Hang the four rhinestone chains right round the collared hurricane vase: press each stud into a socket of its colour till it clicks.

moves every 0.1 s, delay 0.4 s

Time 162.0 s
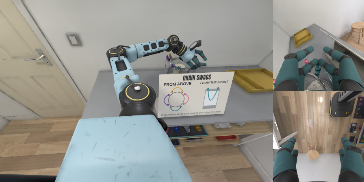C546 R578539114500600500493500600112t519434631i519566631m481566631r481434631e505506123 L596568373588542480464534413023t519520631i519481631m481492630r481507630e478553355 E586546

hold
hold
L499504503t500509500i500491500m500477500r500526501
L500501501t500511500i500489500m500470499r500533500
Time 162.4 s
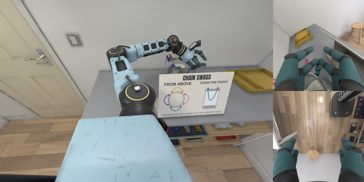C546 R578539114500600500493500600112t519434631i519566631m481566631r481434631e505506123 L596568373588542480464534413023t519520631i519481631m481492631r481506630e478553355 E586546

L501494498m500467498r500536499e501501501
L500482492500500501500m500486499r500513499e501500500
L493472489501500502500m500500501r500499500
L483464488501499503500m500506501r500493501
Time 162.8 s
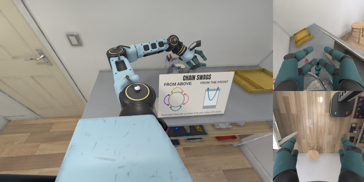C546 R578539114500600500493500600112t519434631i519566631m481566631r481434631e505506123 L596569374588543480464534413031t519524631i519477631m481485631r481514631e478553355 E586546

L469459491502499505500
L458456494502498507500
L450455496502498509500
L446455496503497510500
